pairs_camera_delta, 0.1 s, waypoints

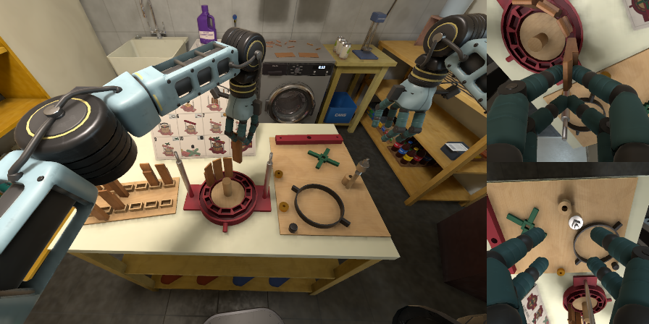R 396 -88 515, -1 68 74, -4 73 -68, 45, tips 19 -30 131, 19 30 131, -19 30 131, -19 -30 131. L -3 -68 527, -1 68 73, 51 -62 59, 2, tips 19 9 131, 19 -9 132, -19 -6 130, -19 5 130. Base. Head -6 48. Camera 1427, 0 -67 -74

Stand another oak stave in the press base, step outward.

R: position x=+1 y=+0 z=+0 rotation rx=+0.1 ry=+0.0 rz=-0.1 grip=-1 thumb thumb_x=+0 thumb_y=-1 thumb_z=+0 index index_x=+0 index_y=+0 index_z=+0 middle middle_x=+0 middle_y=+0 middle_z=+0 ring ring_x=+0 ring_y=+1 ring_z=-1 | L: position x=+1 y=+52 z=+56 rotation rx=+0.0 ry=-0.6 rz=-0.6 grip=-2 thumb thumb_x=+0 thumb_y=-16 thumb_z=-8 index index_x=+0 index_y=+25 index_z=-14 middle middle_x=+0 middle_y=+21 middle_z=-13 ring ring_x=+0 ring_y=-21 ring_z=-13 | base forward=+0 left=+0 turn_left=+0.0
